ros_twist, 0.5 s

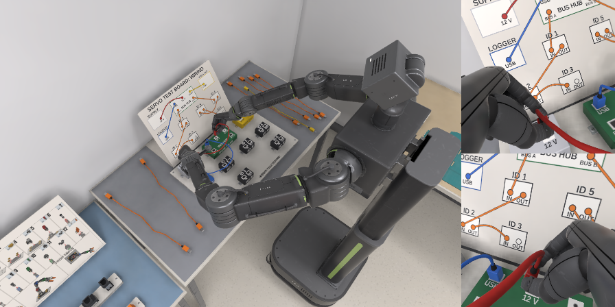R 642 101 873, -4 59 -81, 100 0 -5, 2, tips 14 27 104, 14 47 105, 6 38 53, -9 36 47, -18 35 42. L 608 267 909, 4 -45 -89, -100 0 -5, 2, tips 13 -28 104, 14 -48 106, 5 -38 53, -9 -36 47, -18 -35 43. Base. Camera -21 725 2067, 37 -40 -84, -75 -66 -2

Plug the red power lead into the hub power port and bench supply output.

right_twist: {linear: {x: 0.005, y: 0.001, z: -0.040}, angular: {x: -0.07, y: 0.02, z: 0.00}}
right_gripper: {position: 0.000}
right_thumb: {thumb_x: 0.000, thumb_y: 0.000, thumb_z: 0.000}
right_index: {index_x: 0.000, index_y: 0.000, index_z: 0.000}
right_middle: {middle_x: 0.000, middle_y: 0.000, middle_z: 0.000}
right_ring: {ring_x: 0.000, ring_y: 0.000, ring_z: 0.000}
right_little: {little_x: 0.000, little_y: 0.000, little_z: 0.000}
left_twist: {linear: {x: 0.000, y: 0.000, z: 0.000}, angular: {x: 0.00, y: 0.00, z: 0.00}}
left_gripper: {position: 0.000}
left_thumb: {thumb_x: 0.000, thumb_y: 0.000, thumb_z: 0.000}
left_index: {index_x: 0.000, index_y: 0.000, index_z: 0.000}
left_middle: {middle_x: 0.000, middle_y: 0.000, middle_z: 0.000}
left_ring: {ring_x: 0.000, ring_y: 0.000, ring_z: 0.000}
left_little: {little_x: 0.000, little_y: 0.000, little_z: 0.000}
cmd_vel: {linear: {x: 0.000, y: 0.000}, angular: {z: 0.000}}
